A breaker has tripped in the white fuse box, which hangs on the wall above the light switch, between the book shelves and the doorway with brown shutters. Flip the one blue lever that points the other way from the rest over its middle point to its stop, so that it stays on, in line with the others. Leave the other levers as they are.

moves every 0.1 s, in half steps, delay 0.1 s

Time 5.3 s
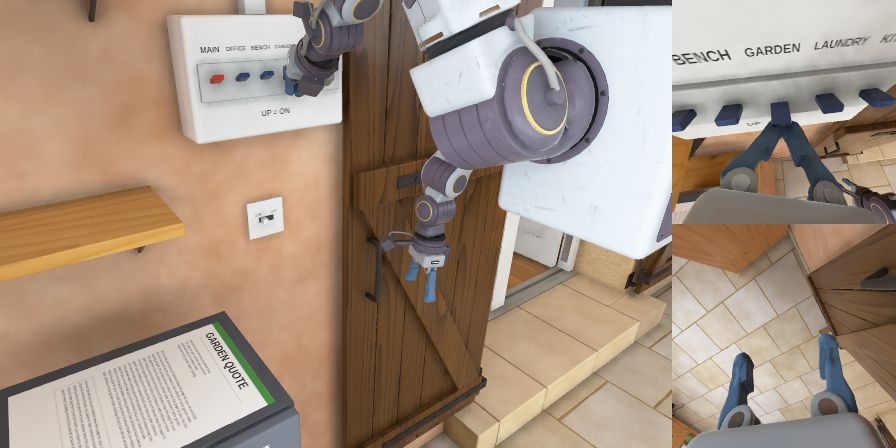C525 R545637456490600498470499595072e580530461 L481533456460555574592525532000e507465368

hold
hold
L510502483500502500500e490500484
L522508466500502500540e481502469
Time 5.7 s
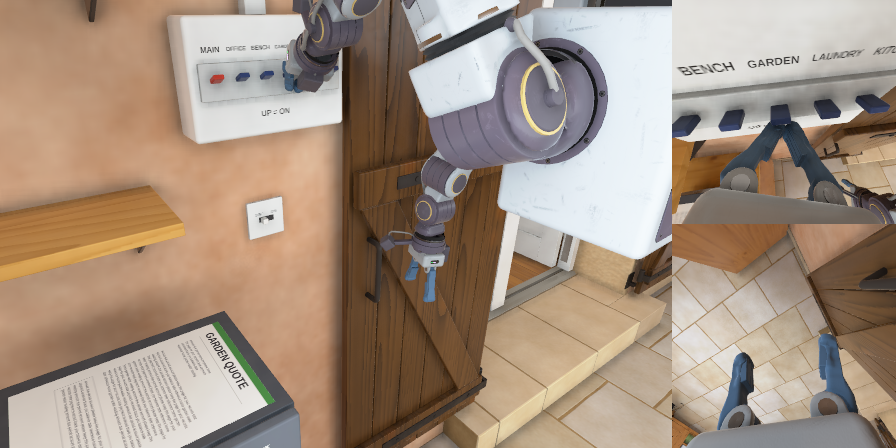C525 R544637456490600498470499595072e580530461 L481531457460554574592525531000e507465368

L536524446498502499540e469508462
L545544435495500497540e459516465
L547568431493500497540e445530481
L546586433493500497540e446536503
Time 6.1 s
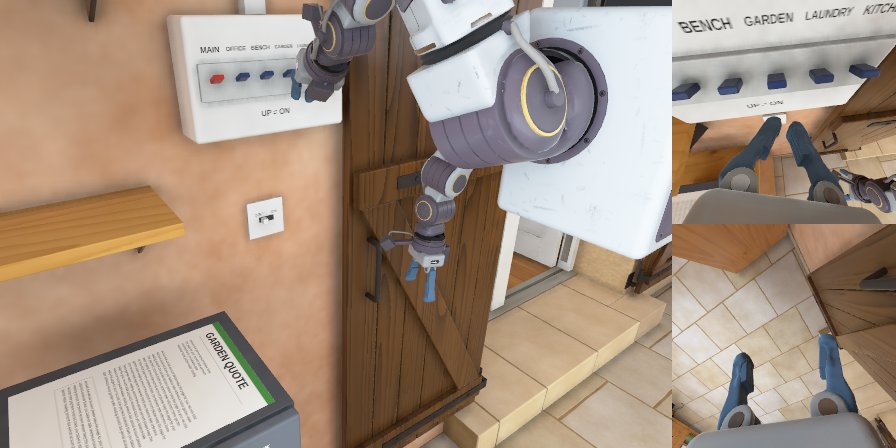C525 R544637456490600498470499595072e580530461 L486535449461555573592525531011e503466363

L539594445493500497540e458536525
L531588457493500497540
L520562472493500497539
hold
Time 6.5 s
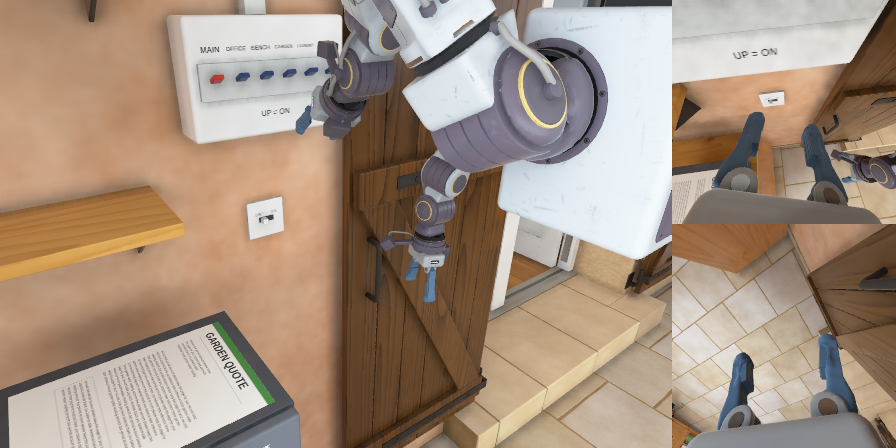C525 R544637456490600498470499595072e580530461 L492549440462559571592524530047e496471364

hold
hold
hold
hold
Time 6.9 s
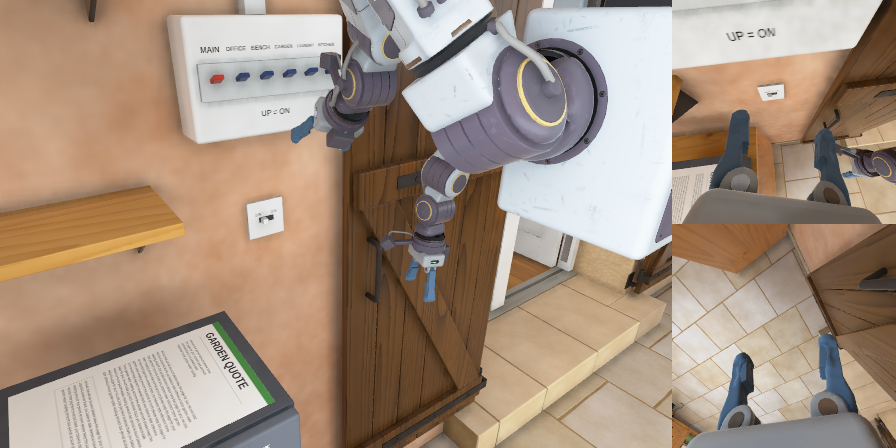C525 R544637456490600498470499595072e580530461 L493552439462560570593524529072e496472366

hold
hold
hold
hold
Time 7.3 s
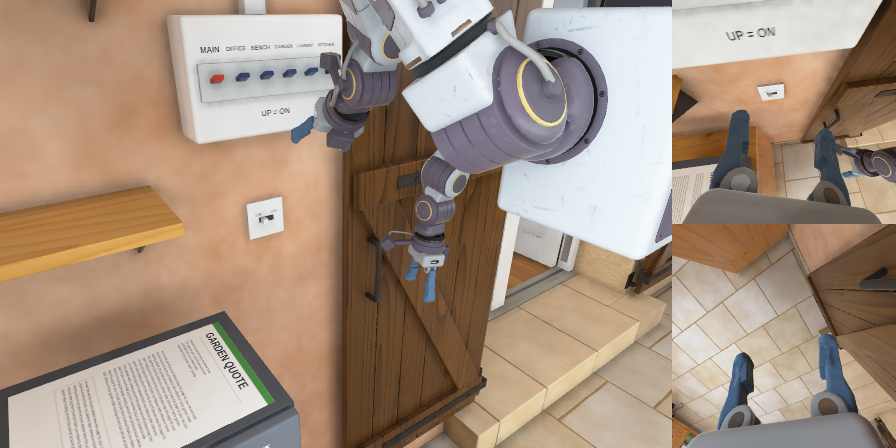C525 R544637456490600498470499595072e580530461 L493552439462560570593524529072e496472366

hold
hold
hold
hold
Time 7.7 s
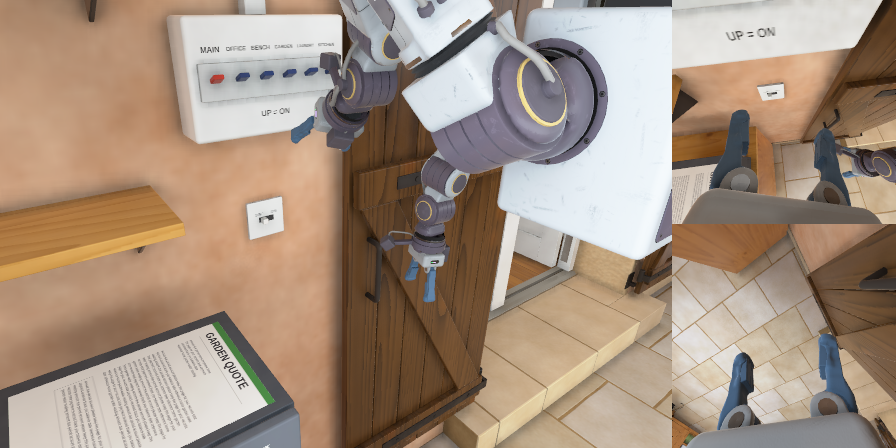C525 R544637456490600498470499595072e580530461 L493552439462560570593524529072e496472366

done
